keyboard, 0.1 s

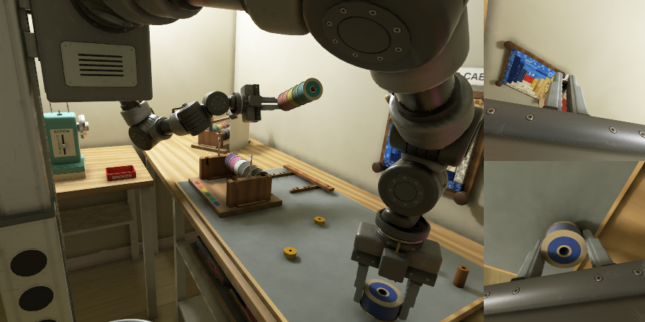R 238 353 388, -1 100 4, 89 3 -46, 56. L 124 116 969, 96 0 30, -10 -94 32, 9. Base. Camera 1206, 1 31 95, 100 -4 0

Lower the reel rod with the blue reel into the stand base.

R> a1 r20 w15 i4 j1 x11 L> x8
